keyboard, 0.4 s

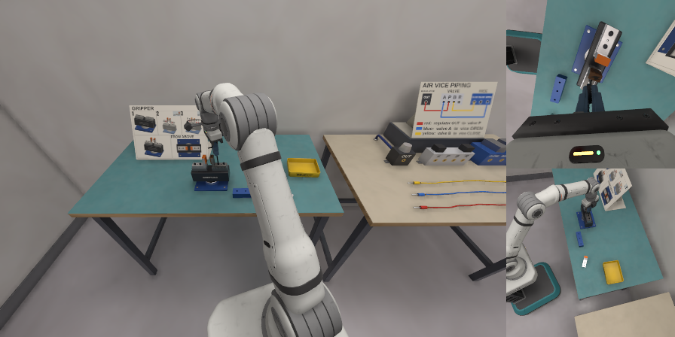R -165 481 656, 1 100 0, -46 0 89, 4. Base. Head -17 41. Camera 669, 0 66 75, 100 0 0

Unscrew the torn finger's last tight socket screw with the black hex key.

> f1 w2 e44 x4
